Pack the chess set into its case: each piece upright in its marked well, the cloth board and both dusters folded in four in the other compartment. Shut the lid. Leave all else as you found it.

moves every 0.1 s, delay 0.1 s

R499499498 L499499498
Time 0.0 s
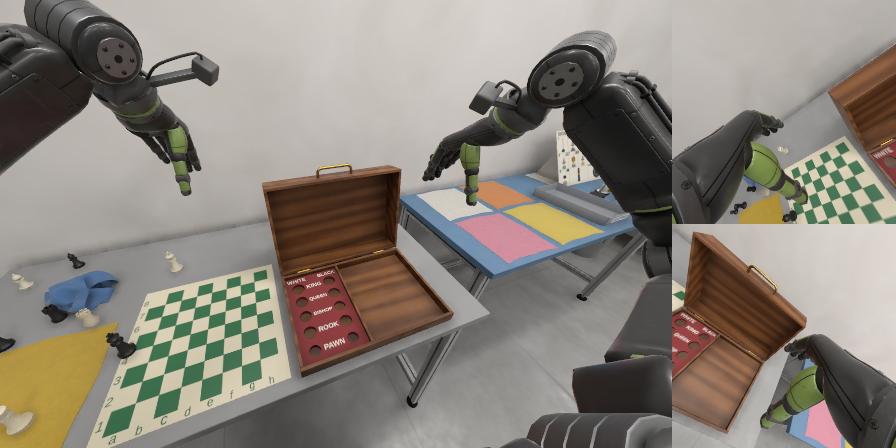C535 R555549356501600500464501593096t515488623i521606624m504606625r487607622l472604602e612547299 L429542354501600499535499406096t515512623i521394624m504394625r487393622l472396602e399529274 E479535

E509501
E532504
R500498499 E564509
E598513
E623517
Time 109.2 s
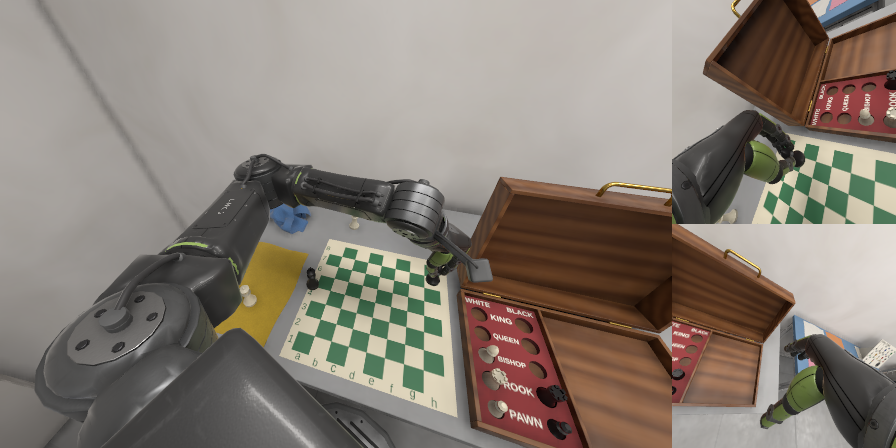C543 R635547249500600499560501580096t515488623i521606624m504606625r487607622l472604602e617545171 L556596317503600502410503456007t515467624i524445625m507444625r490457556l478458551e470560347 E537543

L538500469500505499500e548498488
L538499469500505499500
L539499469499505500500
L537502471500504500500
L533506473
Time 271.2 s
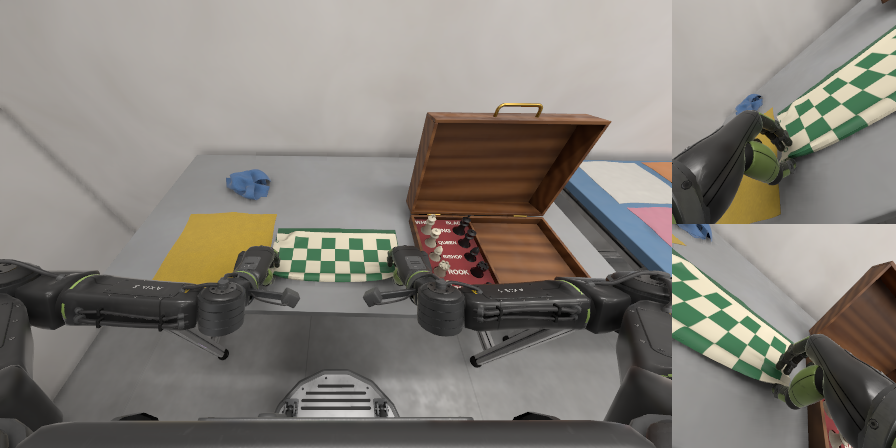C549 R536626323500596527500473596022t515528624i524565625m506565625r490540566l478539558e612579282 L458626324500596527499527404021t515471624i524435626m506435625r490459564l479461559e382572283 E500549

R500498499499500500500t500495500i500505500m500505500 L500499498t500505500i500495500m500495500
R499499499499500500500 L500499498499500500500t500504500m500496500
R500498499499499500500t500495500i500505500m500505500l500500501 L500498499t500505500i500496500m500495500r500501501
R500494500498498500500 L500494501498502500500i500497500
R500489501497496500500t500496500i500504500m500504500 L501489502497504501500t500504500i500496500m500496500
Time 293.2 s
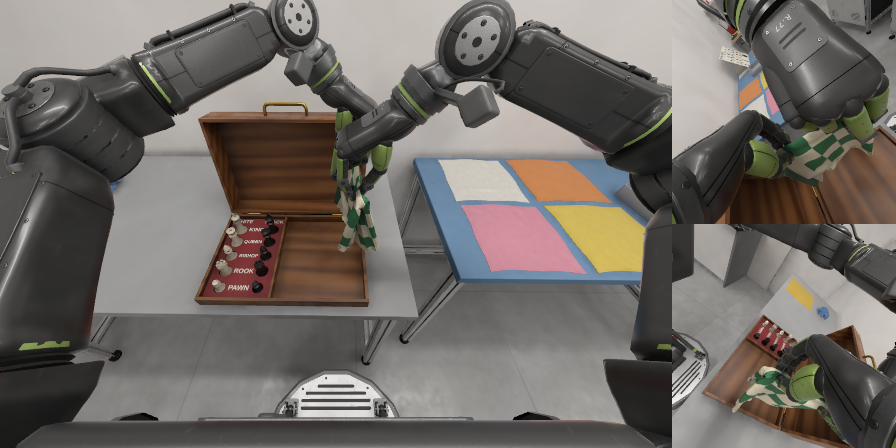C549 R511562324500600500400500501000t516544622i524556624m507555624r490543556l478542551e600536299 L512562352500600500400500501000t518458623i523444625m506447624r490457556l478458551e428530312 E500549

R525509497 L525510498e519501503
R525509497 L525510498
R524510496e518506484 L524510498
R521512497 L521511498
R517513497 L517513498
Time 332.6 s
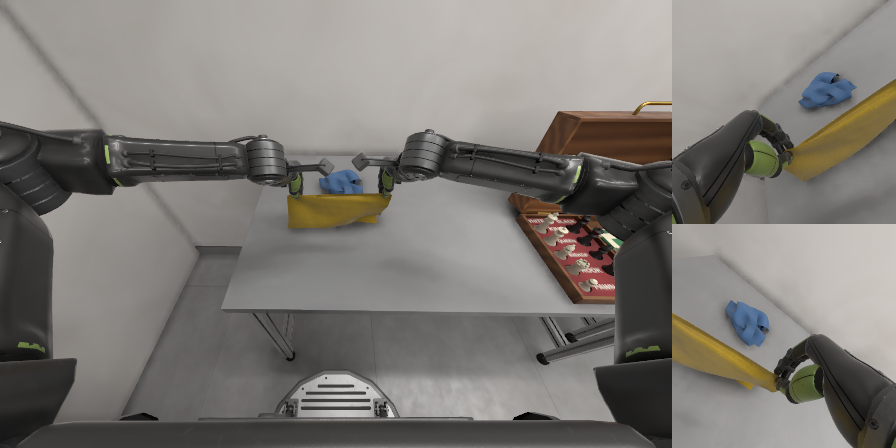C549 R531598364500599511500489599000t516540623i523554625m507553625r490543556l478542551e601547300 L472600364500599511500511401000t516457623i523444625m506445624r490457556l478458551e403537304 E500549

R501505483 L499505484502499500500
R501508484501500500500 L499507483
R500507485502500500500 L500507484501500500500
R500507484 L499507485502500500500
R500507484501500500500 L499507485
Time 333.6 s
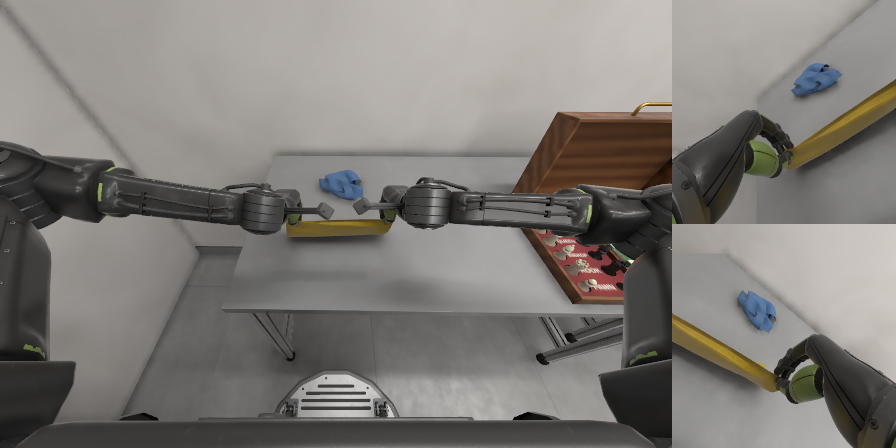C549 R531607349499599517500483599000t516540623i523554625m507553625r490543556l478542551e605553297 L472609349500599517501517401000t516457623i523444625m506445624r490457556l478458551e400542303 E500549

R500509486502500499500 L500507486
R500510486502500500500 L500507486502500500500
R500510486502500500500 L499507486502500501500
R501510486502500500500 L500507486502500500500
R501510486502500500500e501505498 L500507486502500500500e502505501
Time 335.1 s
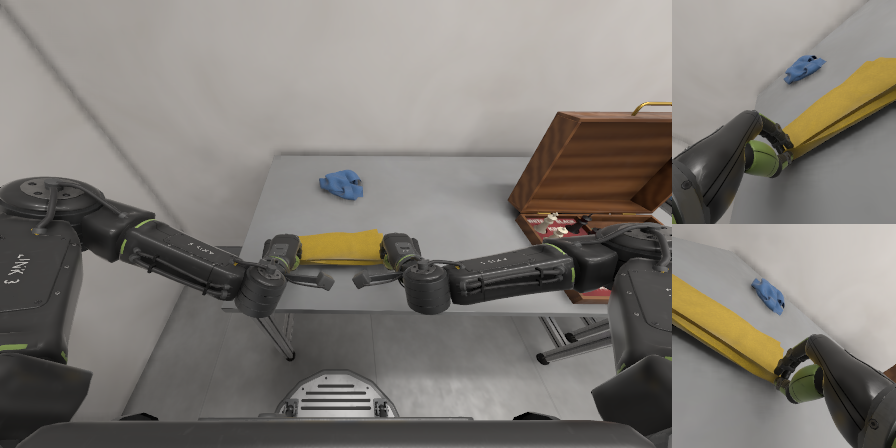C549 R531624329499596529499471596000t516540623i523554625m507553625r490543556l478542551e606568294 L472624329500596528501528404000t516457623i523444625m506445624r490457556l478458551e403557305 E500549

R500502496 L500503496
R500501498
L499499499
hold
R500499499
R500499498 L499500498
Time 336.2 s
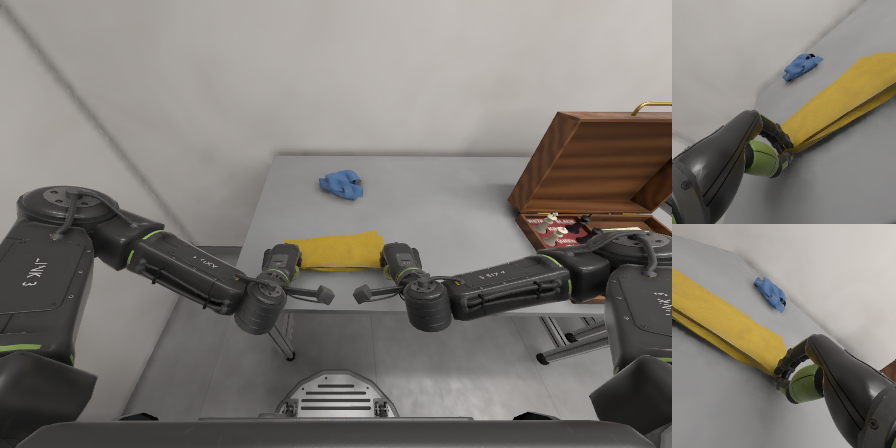C549 R531627326499595530500470595000t516540623i523554625m507553625r490543557l478542551e606570294 L472626326500596530501530404000t516458623i523444625m506445624r490458556l478459551e404559306 E500549

Rt499495501i501505500m499506500r500498505l501497506 Lt499508502i500497500m500496501r500502508l501502505
R500499499499500500500t499492501i500508500m500509500r500499504l501498506 L500499498499500500500t498511501i500494500m500493500r500501505
R500499498t499491501i500508501m500508501l500499504 L500499498499500500500t499511501i500493500m500493500l500500502
R500498498499500500500t500493501i500507501m500506501r500500502l500500502 L500498498499500500500m500495500r500500502
Rr500500502l500500502 L500498498499500500500t500504500i500496500m500496500l500500502
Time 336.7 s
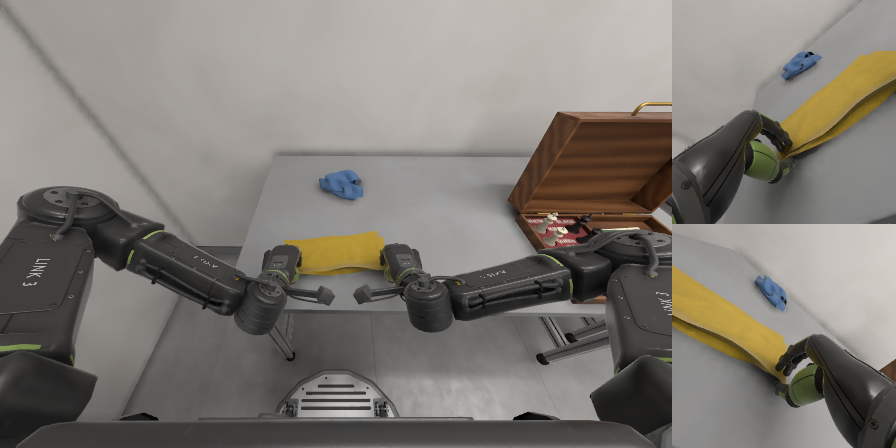C549 R531627325499596528500472596018t515531624i523563625m506564625r490540563l478539558e606569294 L472626325500596528501528404018t515470624i523437625m506437625r490459563l478461557e403559306 E500549

R500498499499500500500t500495500i500505500m500505500r500500502 L500499498499500500500t500504500i500495500m500495500r500500502
R500499498t500496500i500503500r500500502 L500499498499500500500r500500502l500500502
R500499498499500500500t500496500i500504500m500504500 L500499498499500500500t500505500i500495500m500495500
R499499498498500500500t500496500i500503500m500503500r500500501 L500499498499500500500t500504500l501500501
R500498498t501494500i500504500m500504500 L499498499499501500500t500505500i500496500m500496500
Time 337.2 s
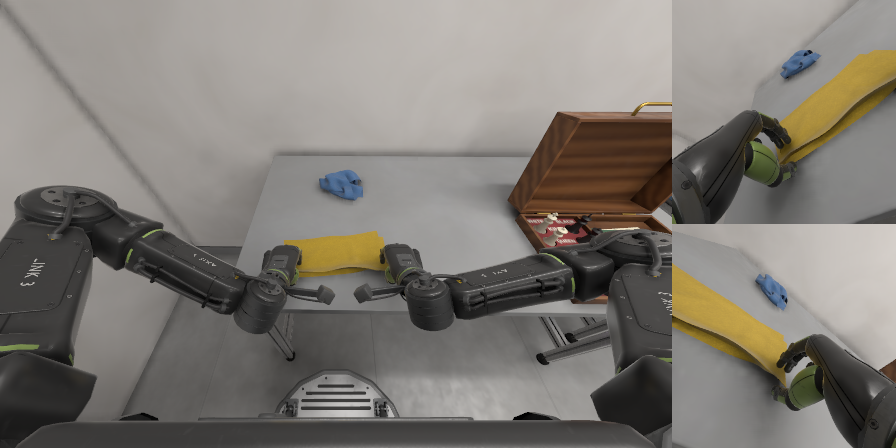C549 R531626324499597525500475597029t515525624i524570626m506570625r490540566l479539560e606569294 L472626324500597526501526403031t515476624i523430625m506430625r490460566l478461559e403559306 E500549

R500493500498497499500i500503500 L499492502498503500500
R501487501497495499500t500495500i500504500m500504500 L498487505497505500500t500504500i500496500m500496500
R501482502497493500500t500497500 L498483507496507500500e486477492
R501481503496492500500t500497500i500504500m500504500 L497481508496508501500t500504500i500496500m500496500
R502481503496492499500t500498500 L497480508496508501500
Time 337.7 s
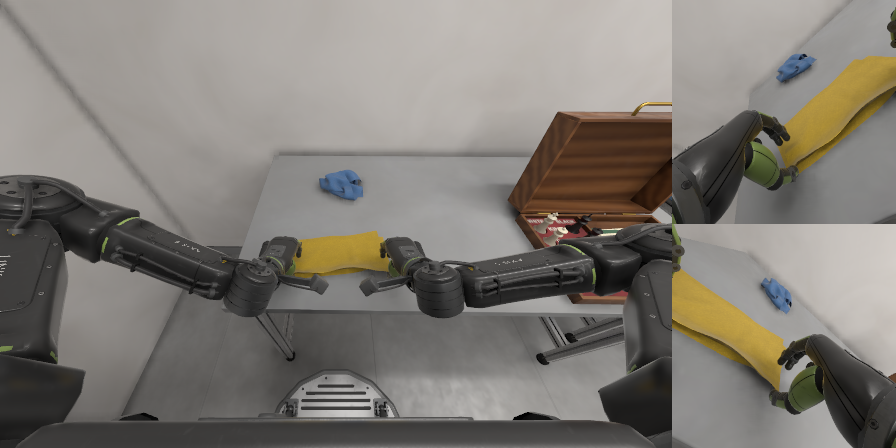C549 R531620325498598520490480597041t515518624i524575626m506575625r490540566l479539560e610562291 L472620327501598520491520402042t515481624i523425625m506425625r490460566l479461560e397550302 E500549

R502481503496492500500t500497500i500503500m500503500 L497481508496508500500t500503500i500498500m500498500
R501484502497494500500t500498500e507482494 L498484507497506500500
R500488502498496500500 L499488504498504500500
R500493501499497500500 L499494501499503500500
L499498500
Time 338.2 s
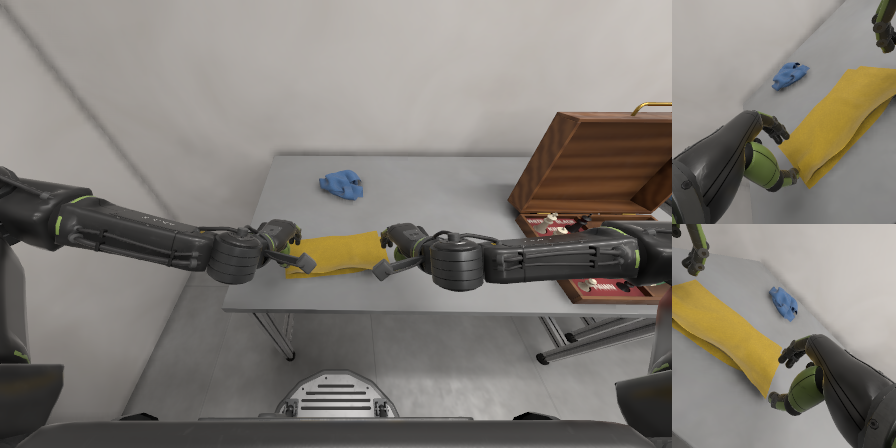C549 R532613327497599515480485597047t515516624i524578626m506578625r490540566l479539560e614555288 L471613330503599515481515403046t515484624i523423625m506423625r490460566l479461560e392543297 E500549

L500499499500500500500
hold
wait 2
R499499499
hold
hold
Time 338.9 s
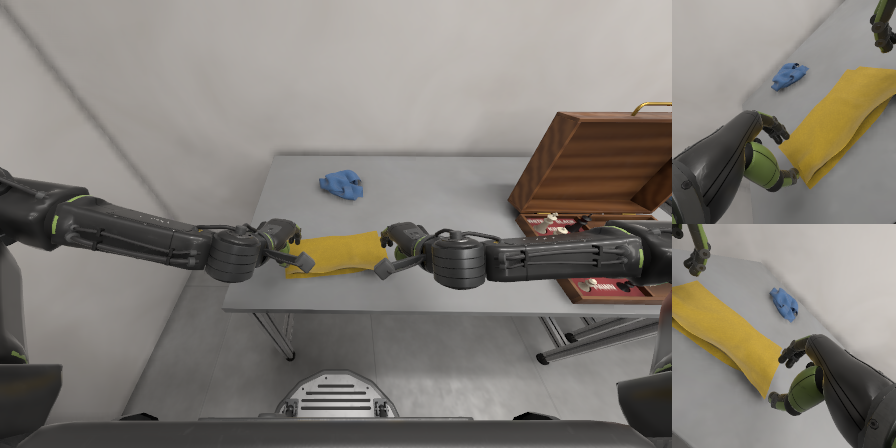C549 R532613327497599515480485597047t515516624i524578626m506578625r490540566l479539560e614555288 L471613330503599515481515403046t515484624i523423625m506423625r490460566l479461560e392543297 E500549

hold
R499498499500497499500 L500499501500503500500
R498498499499493499500t500499500 L500498504499506500500i500499500m500499500e495495495
R497498499499488499500 L500497507499510500500e495491493
R497498499499485499500 L501498508498513500500t500501500
R497497500500484498500 L501498508498514500500
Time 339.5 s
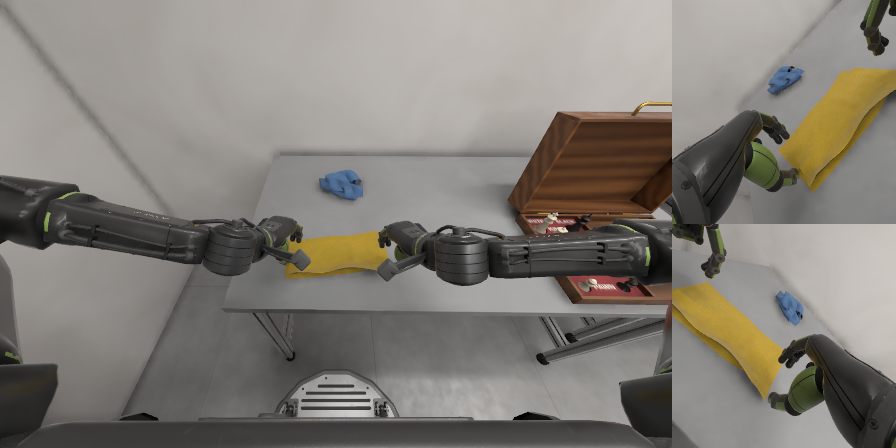C549 R531613326496599513467486593047t515515624i524578626m506578625r490540566l479539560e616553286 L471613332504599513470513406047t515484624i523422625m506422625r490460566l479461560e390540295 E500549

R496497500500484498500i500501500m500501500 L501498508498514500500i500499500m500499500
R496498499499483498500 L501497509498514500500
R496498499499483498500t500499500i500501500 L501497509498514500500t500501500
R496497499499484498500 L500497509498514500500
R497497500499484499500t500499500i500501500m500501500 L501497509498514500500i500499500
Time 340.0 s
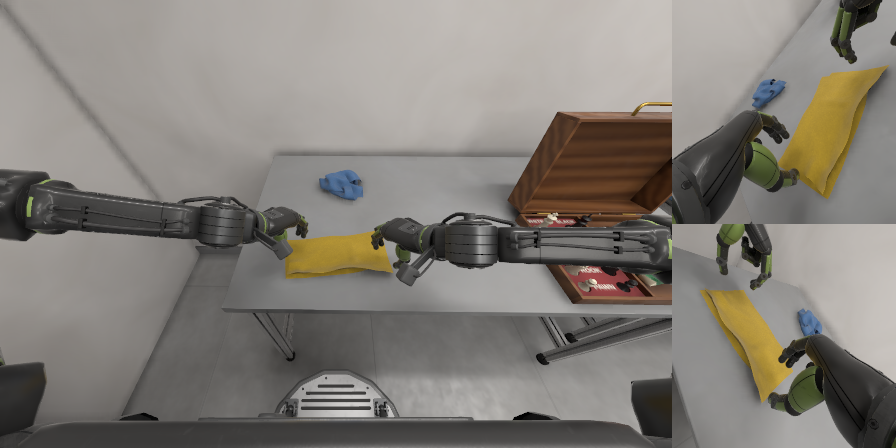C549 R529612326497599511440489579049t515515624i524579626m506579625r490540566l479539560e618549283 L472612337506600507446509416049t514485624i523421625m506421625r490460566l479461560e388535292 E500549

R496497500499483499500e499487500 L501497508498514500500e504493501
R496497499499483498500t500499500 L501498508498514501500t501501500m500499500e503496502
R496497499499484498500 L501498509498514500500e504496503
R496498499499484498500i500501500 L501497509499514500500i500499500e505498504
R496498500499484498500 L501497509499514500500t500501500e505503505
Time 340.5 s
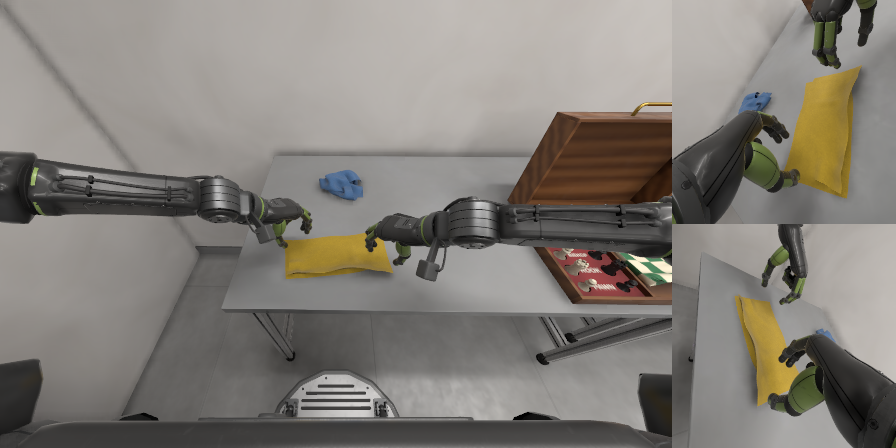C549 R527611326497600508418493557051t515514624i524580626m506580625r490540566l479539560e617542284 L473611342507600502426506433051t515486624i524421625m507420625r490460566l479461560e390532293 E500549

R495497500500483498500 L502498509498514501500e503511506
R488500500501483499500 L509501509498515501500
R481504500501484499500 L516505507498515501500
R477507501501484499500 L520507508498515501500
R476507501501483499500 L522507508498514501500
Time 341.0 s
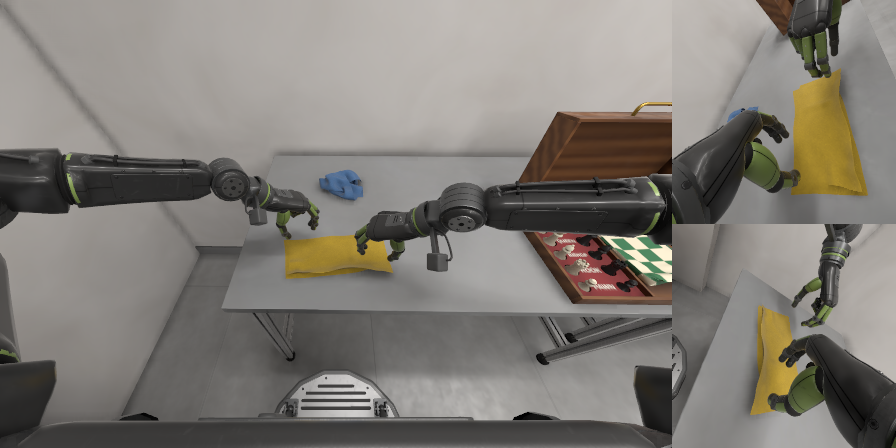C549 R520612327497600507405495530051t515514624i524580625m506580625r490540566l479539560e610539292 L478612347505600496411503454052t515487624i524420625m507420625r490460566l479461560e396540300 E500549

R475507500502483499500 L522507507498514501500
R475507500502483499500 L523507507499515501500
R475507500502484499500 L522507507499515500500
R475508501502484499500e476510519 L522507507498514500500
R477511501501488499500 L519511504498510501500
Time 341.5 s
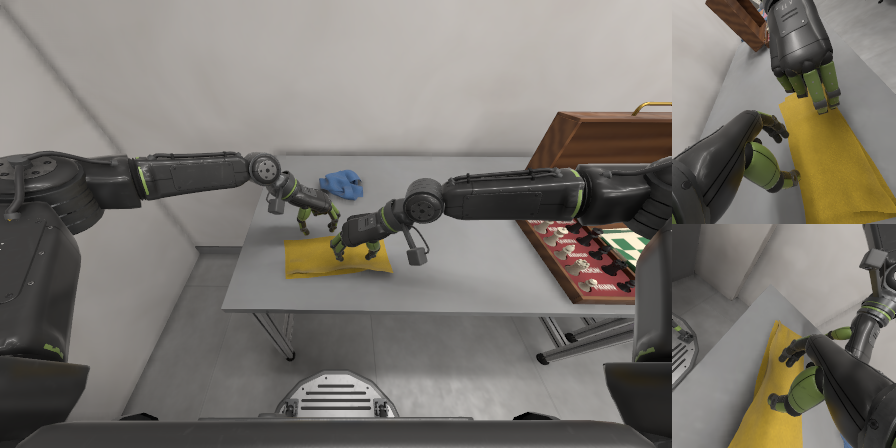C549 R507617327497600509400497499051t515514624i524580625m506580625r490540566l479539560e598544302 L489617351503600492402501480052t515487624i524420625m507420625r490460566l479461560e409550309 E500549

R481514502501492500500 L517516500499507501500
R487515501 L511516497
R492512501 L506512496
R496506500500500500500 L503506497501500500500e503501501
R498501499
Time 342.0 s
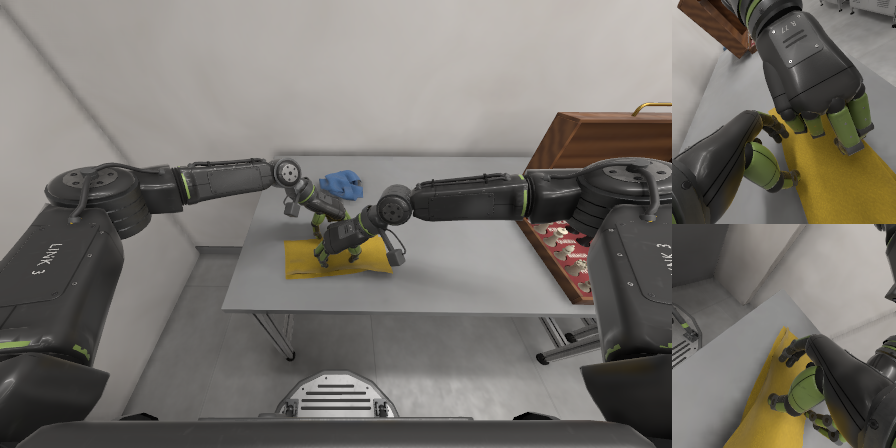C549 R499624329496599509401497489051t515514624i524580625m506580625r490540566l479539560e591550307 L496625351501599490401500488052t515487624i524420625m507420625r490460566l479461560e415555311 E500549

hold
hold
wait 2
L499500500
hold
L499499499
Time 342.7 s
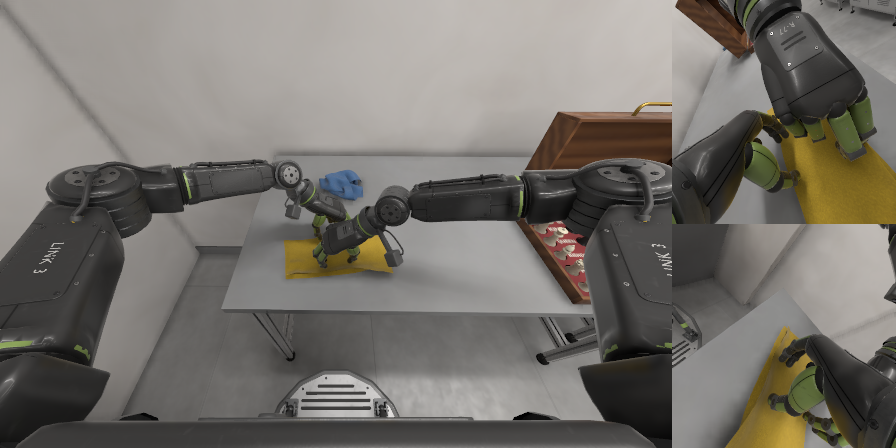C549 R499624329496599509401497489051t515514624i524580625m506580625r490540566l479539560e591549307 L496625351501600490401500489052t515487624i524420625m507420625r490460566l479461560e415555311 E500549

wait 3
R500500499 L500500499
R500501500 L500501499
R500503500 L500502499
R500504499 L500503499
R500504498 L500503499
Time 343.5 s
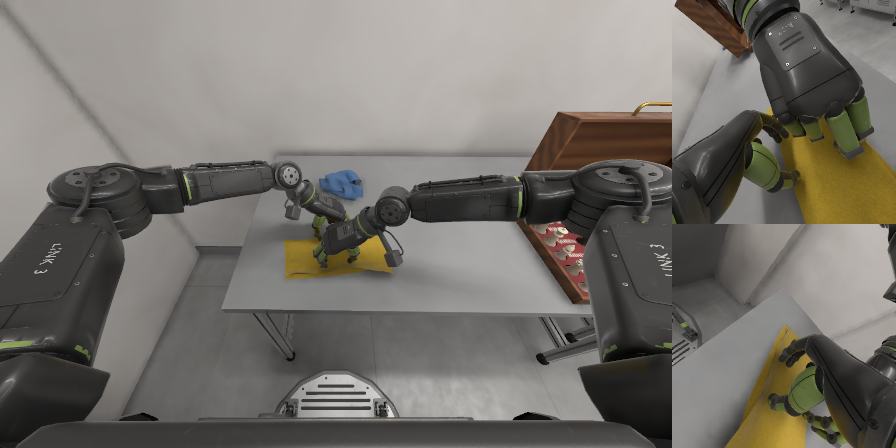C549 R499625329496599509401497489051t515514624i524580625m506580625r490540566l479539560e591550307 L496626351501600490401500489052t515487624i524420625m507420625r490460566l479461560e415555311 E500549

R500504498 L500503499
R500504499 L500503499
R500504499 L500504499
R500503499 L500503499
R500502499 L500502499
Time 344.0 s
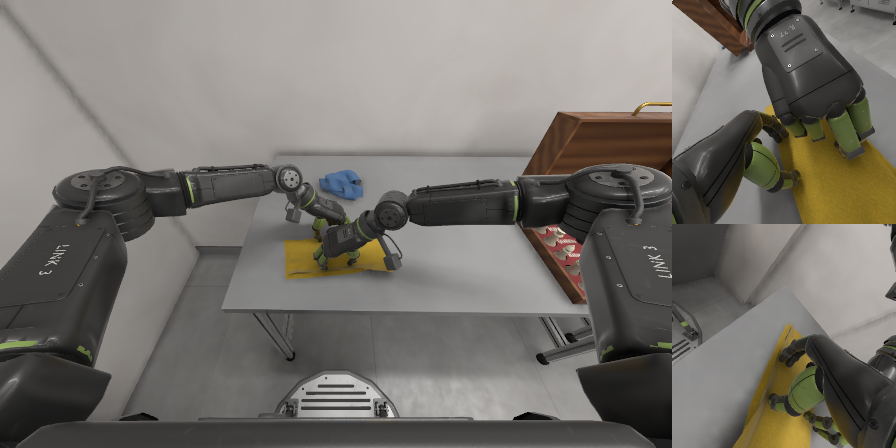C549 R499628329496599509401497489051t515514624i524580625m506580625r490540566l479539560e591552307 L496628351501600490401500488052t515487624i524420625m507421625r490460566l479461560e415557311 E500549

R500502499
L499502499m500499501
Lt500499500m499498501
Rt501500500
Rt501501500i500499500m500499500 Lm500499501
Rt501507499i500496499m500496499r500500499l500500499 Lt500492499i500504500m500503500r500500499l500500499
Rt501514498i499493499m500493498r500500497l501500497 Lt501486499i500507500m500506500r500500497l500500497
Rt501518497i499492499m500492498 Lt501482498i499509500m500508499
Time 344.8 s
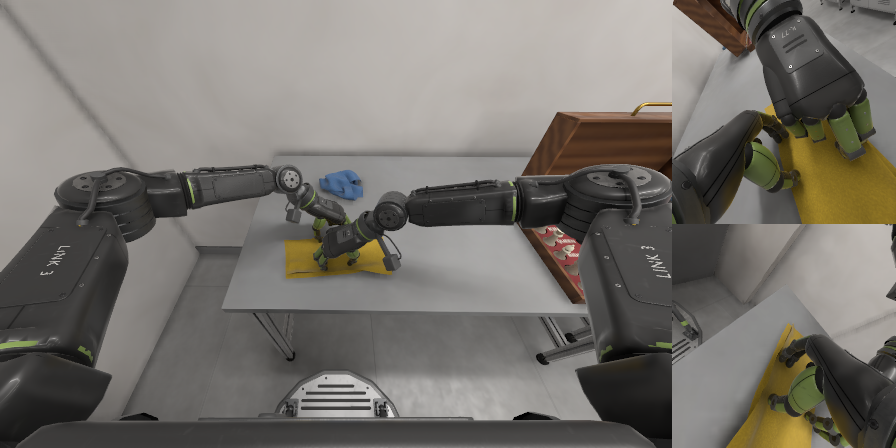C549 R499628329496599509401497489046t515516624i524578625m506577625r490540565l478539559e590552307 L496628352501600490401500489046t515483624i524422625m506422624r490460565l479461559e415557311 E500549

Rt501514498i500493499m500493499r500500497l501501497 Lt501485498i499508499m500508499r500500497l501500497
Rt501506500i500495500m500496500r500500497l501500497 Lt500493499m500506500r500500497
Rt500500501m500498501l500500498 Lt500499500i500503500r500500497l501499498
Rt500497501r500500498l500500498 Lt499502501l500500498
Rt500496501i500500501m500501501r500501500l500501500 Lt499505501i501499501m500499501r499500500l501500500
